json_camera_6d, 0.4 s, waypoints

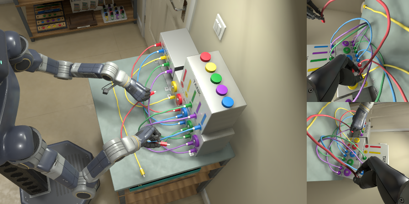R 18 165 1171, 69 45 57, 15 -85 50, 0, tips 15 38 124, 16 58 126, 7 45 63, -10 43 56, -22 42 50. L -30 -34 1434, 56 3 82, -52 -76 39, 0, tips 15 -38 125, 16 -56 126, 7 -45 63, -10 -43 56, -22 -41 51. Base. Camera 2194, 6 -50 -87
{"right": {"position": [0.018, 0.165, 1.171], "rotation": [-0.709, 0.262, 0.655, 0.147, -0.853, 0.500], "gripper": 0.000, "thumb": [0.015, 0.038, 0.124], "index": [0.016, 0.058, 0.126], "middle": [0.007, 0.045, 0.063], "ring": [-0.010, 0.043, 0.056], "little": [-0.022, 0.042, 0.050]}, "left": {"position": [-0.030, -0.034, 1.434], "rotation": [-0.639, 0.650, 0.412, -0.523, -0.760, 0.387], "gripper": 0.000, "thumb": [0.015, -0.038, 0.125], "index": [0.016, -0.056, 0.126], "middle": [0.007, -0.045, 0.063], "ring": [-0.010, -0.043, 0.056], "little": [-0.022, -0.041, 0.051]}, "base": [0.000, 0.000, 0.000]}

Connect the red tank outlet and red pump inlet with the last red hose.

{"right": {"position": [0.043, 0.156, 1.162], "rotation": [-0.708, 0.409, 0.576, -0.105, -0.867, 0.487], "gripper": 0.000, "thumb": [0.016, 0.046, 0.122], "index": [0.017, 0.048, 0.123], "middle": [0.007, 0.045, 0.063], "ring": [-0.010, 0.043, 0.057], "little": [-0.021, 0.041, 0.052]}, "left": {"position": [0.026, 0.004, 1.461], "rotation": [-0.706, 0.526, 0.474, -0.320, -0.835, 0.449], "gripper": 0.000, "thumb": [0.016, -0.057, 0.118], "index": [0.019, -0.038, 0.119], "middle": [0.007, -0.045, 0.063], "ring": [-0.011, -0.043, 0.057], "little": [-0.021, -0.041, 0.051]}, "base": [0.000, 0.000, 0.000]}
